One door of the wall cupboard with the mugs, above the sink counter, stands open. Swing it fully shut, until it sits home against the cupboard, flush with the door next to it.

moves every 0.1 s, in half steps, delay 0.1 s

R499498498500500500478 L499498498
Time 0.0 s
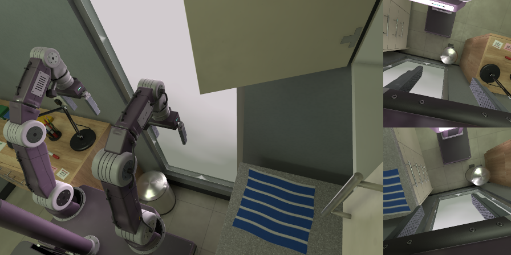C552 R452692386500600500406500534110e430633327 L364673418500600500406500534110e345636366

R512482501500498491500
R531456510503498477460
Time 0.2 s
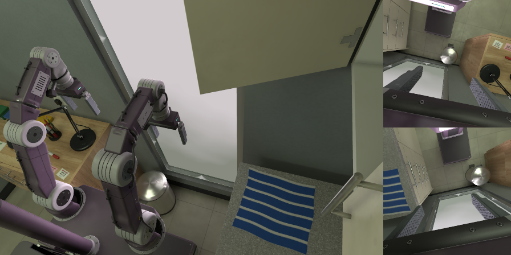C552 R452691386502600500406502534090e430633327 L364673418500600500406500534110e345636366

R542436516504496465476
R545430517504496461474
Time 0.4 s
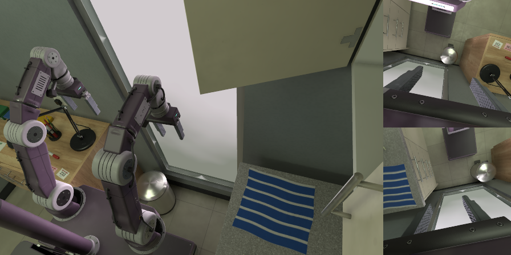C552 R457684388514599501406512533066e429634328 L364673418500600500406500534110e345636366

R548430518504498461500
R548430518504500461478
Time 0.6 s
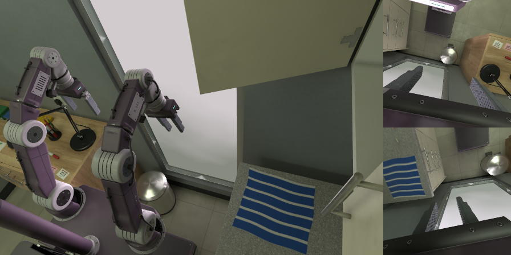C552 R462677390527596503409525532044e429634330 L364673418500600500406500534110e345636366

R545428517506500460500
R543426518506500460478
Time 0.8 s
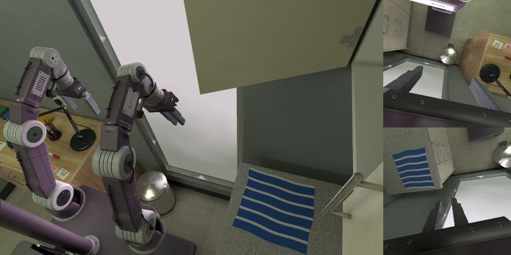C552 R466670392540592505413536533022e428635332 L364673418500600500406500534110e345636366

R543426518504500461500
R541426517504500461500
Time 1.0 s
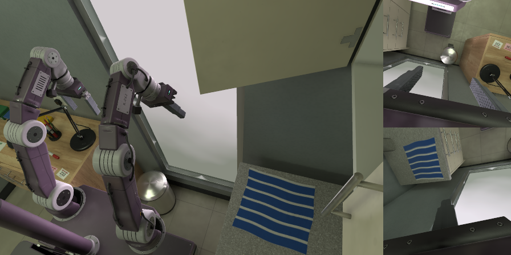C552 R471662394552585506418547533000e427636335 L364673418500600500406500534110e345636366

R541424517506500460500
R540422515506500460500
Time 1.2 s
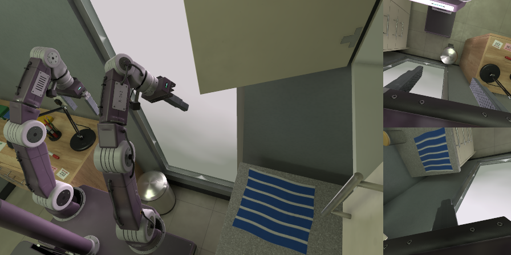C552 R475655396563578508425557534000e426637338 L364673418500600500406500534110e345636366

R539422513503502459500
R540422510503502459500
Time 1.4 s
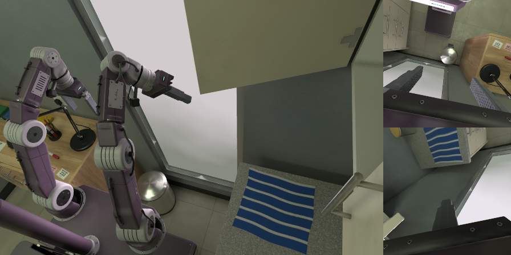C552 R479647397573568508434566536000e426638340 L364673418500600500406500534110e345636366

R530440508503502468500
R515468504
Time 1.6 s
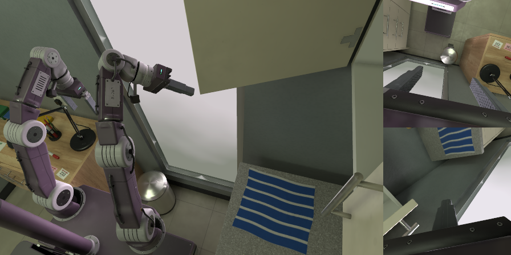C552 R482641398580559508442573537000e425639342 L364673418500600500406500534110e345636366

hold
hold
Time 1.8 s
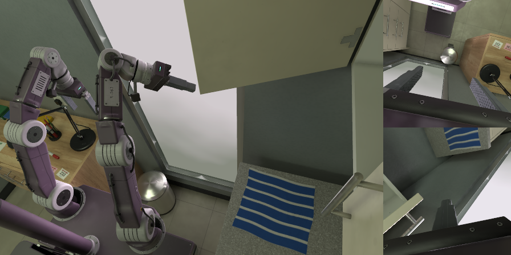C552 R483640399581558508444574537000e425639343 L364673418500600500406500534110e345636366

hold
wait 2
R498498496
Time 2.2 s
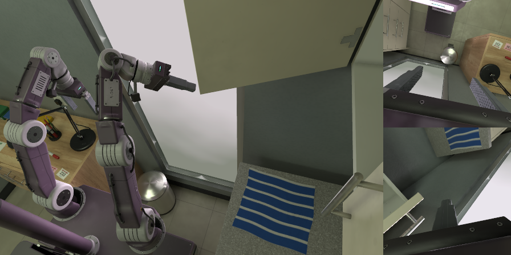C552 R483639399582557508444574537000e425639343 L364673418500600500406500534110e345636366

R499498494
hold
hold
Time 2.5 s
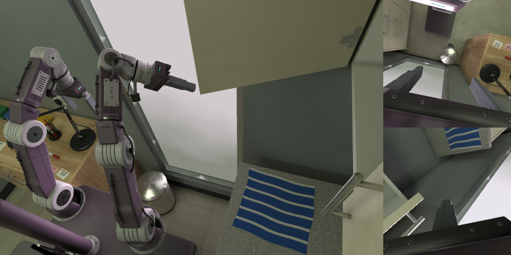C552 R483639398582557508444574537000e425639342 L364673418500600500406500534110e345636366

hold
R525468497501502484500
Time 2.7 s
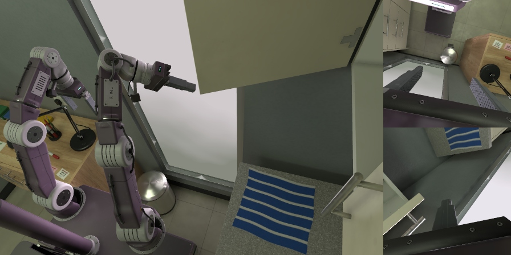C552 R483639398582557508444574537000e425639342 L364673418500600500406500534110e345636366

R551442496502506471500
R558448482499506474500
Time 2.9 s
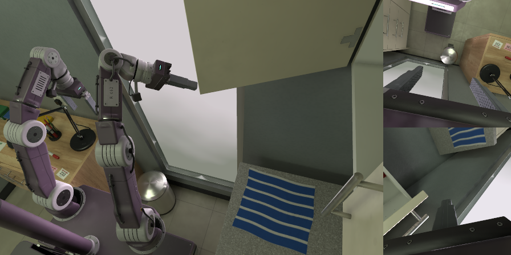C552 R488634398587549507452579538000e425640343 L363673418500600500406500534110e345636366

R552468465496506486500
R536484449496506500500
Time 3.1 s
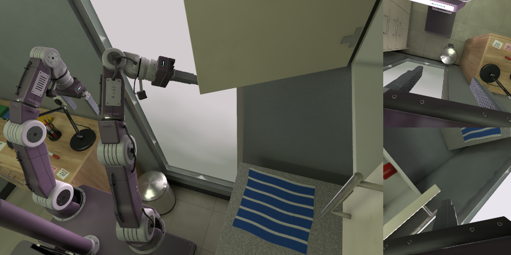C552 R493631395589545505457582538000e427639342 L364673419500600500406500534110e345636366

R518492437496508506500
R511496418496510511500
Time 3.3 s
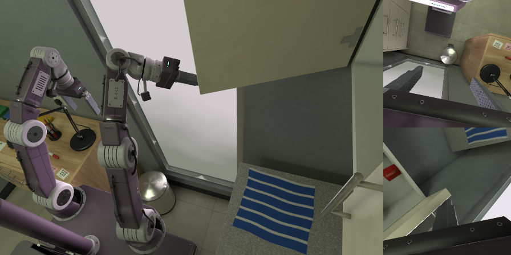C552 R496630389588547502456582538000e428637339 L364673418500600500406500534110e345636366

R512500405496512515500
R518500391497514517500
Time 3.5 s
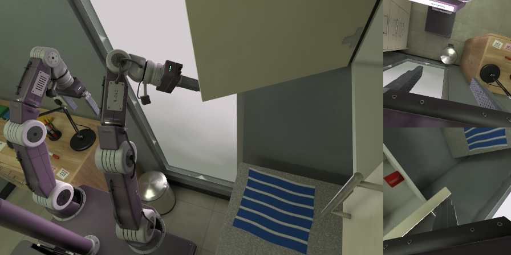C552 R497630380586551498454580539000e428635333 L363673418500600500406500534110e345636366

R526500387496514515500
R532502387497514512500
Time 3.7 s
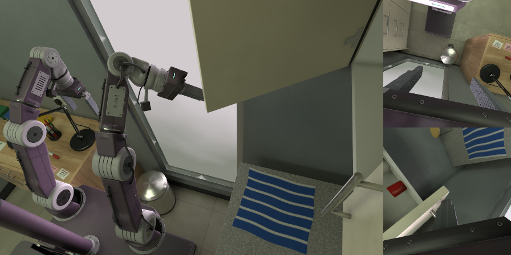C552 R500630369583556493451578540000e429633327 L364673418500600500406500534110e345636366

R538500390497514512500
R543500392498514510500
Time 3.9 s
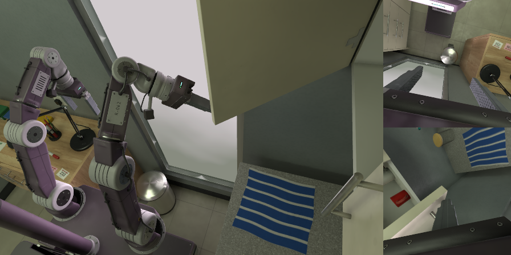C552 R504630357580559489450576541000e429632322 L364673418500600500406500534110e345636367

R551498395496514506500
R557498399496514502500
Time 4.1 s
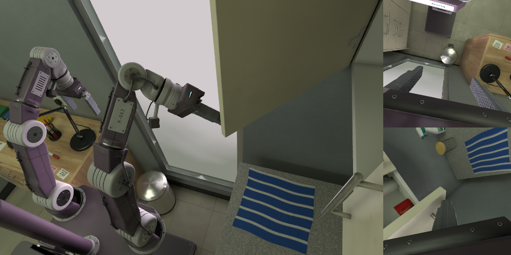C552 R509631347578561485449575543000e430632318 L364673418500600500406500534110e345636366

R561498402497512499500
R567498406497512497500
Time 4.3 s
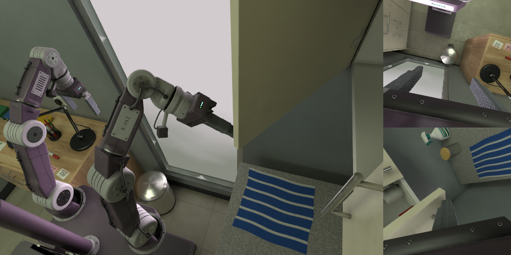C552 R516631337577562481451575545000e430631316 L364673418500600500406500534110e345636366

R573496410498510495500
R580496415497508493500
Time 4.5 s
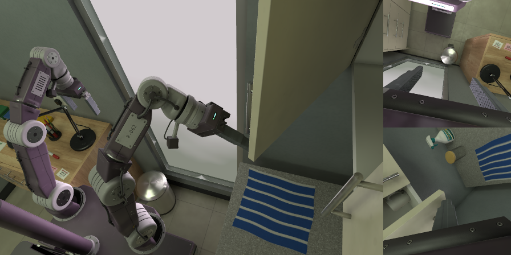C552 R523631328576561478453575546000e432632315 L364673418500600500406500534110e345636366

R583496421498506490500
R588496427499504487500
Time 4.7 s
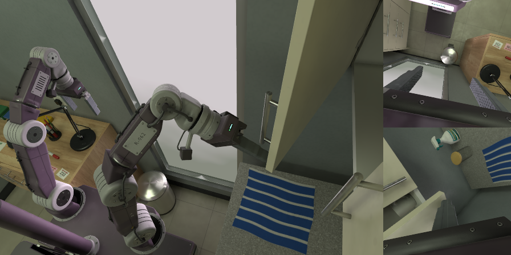C552 R531631319577559477456577546000e435632314 L364673418500600500406500534110e345636366

R590496433499502487500
R586498443498500486500
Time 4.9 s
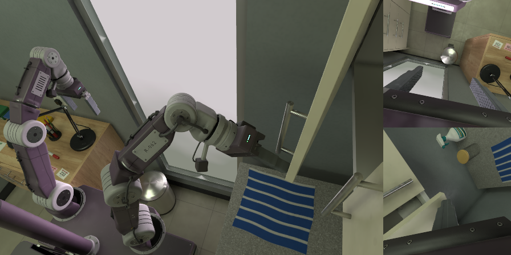C552 R540630312579556476459578547000e440633314 L364673418500600500406500534110e345636366

R580496453500498485500
R567496463500498487500
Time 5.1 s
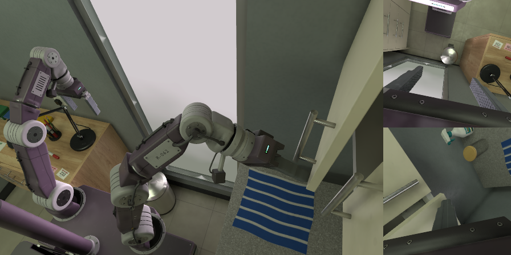C552 R549631307582552477462580546000e443634313 L364673418500600500406500534110e345636366

R547494472499498487500
R504488494499498492500
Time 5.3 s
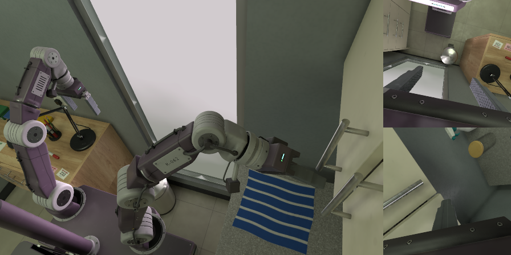C552 R554631304584549477465581546000e446635312 L364673418500600500406500534110e345636366

R456482515500498496540 L496500500
R421474529
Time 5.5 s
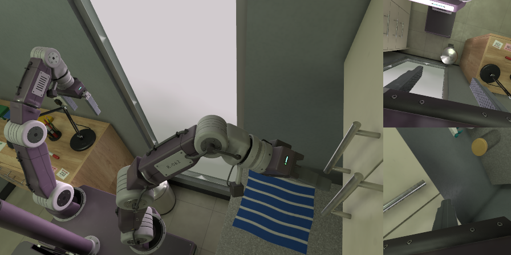C552 R551629305585548478466582546000e442633312 L364673418500600500406500534110e345636366

R403472533499500498540
R399474535500500500540
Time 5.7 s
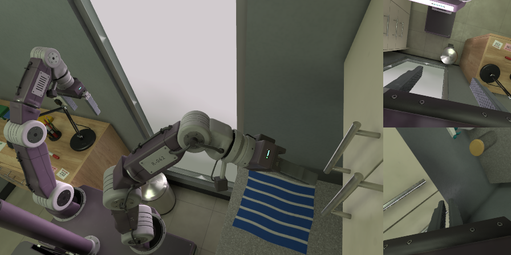C552 R541626308585547478467582546039e433631311 L364673418500600500406500534110e345636366

R405476532501500502540
R424482526501500502540
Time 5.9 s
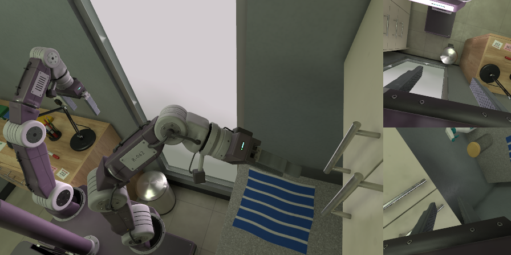C552 R531624312586547478467583546078e426631310 L363673418500600500406500534110e345636366

R447488518501500502532
R472494511
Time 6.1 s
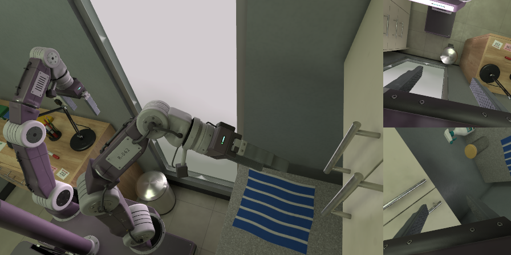C552 R525622314586547478467583546110e423631308 L363673418500600500406500534110e345636366

hold
hold
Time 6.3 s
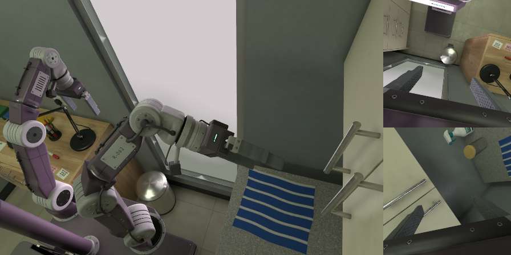C552 R524622314585547478467582546110e422631308 L363673418500600500406500534110e345636366

R500500500
hold
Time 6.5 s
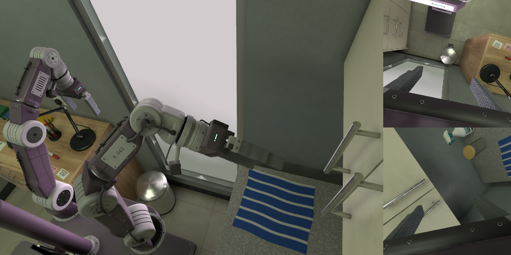C552 R524622314585547478466582546110e422631308 L364673418500600500406500534110e345636366

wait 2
R497498503
hold
